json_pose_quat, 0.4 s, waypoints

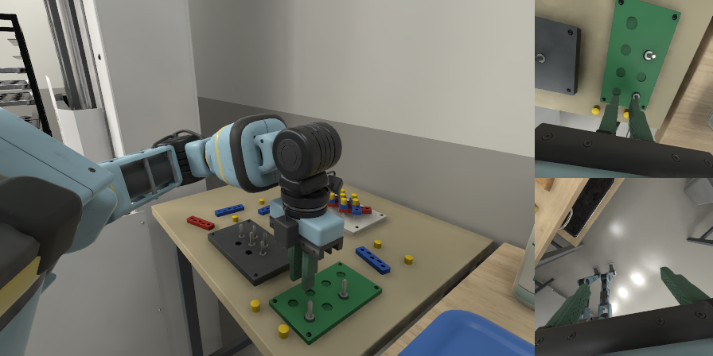R 415 -379 296, 0 0 -100, 0 -100 0, 110. L 370 379 70, -1 0 -100, 58 -82 0, 17. Base. Camera 317 -4 388, 0 93 -36, 100 -1 -2
{"right": {"position": [0.415, -0.379, 0.296], "rotation": [0.001, 1.000, 0.000, 0.000], "gripper": 0.110}, "left": {"position": [0.370, 0.379, 0.070], "rotation": [0.000, 0.953, 0.304, -0.004], "gripper": 0.017}, "base": [0.000, 0.000, 0.000]}

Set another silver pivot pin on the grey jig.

{"right": {"rotation": [0.000, 1.000, 0.000, 0.000]}, "left": {"position": [0.381, 0.355, 0.067], "rotation": [0.001, 0.953, 0.304, 0.002]}}
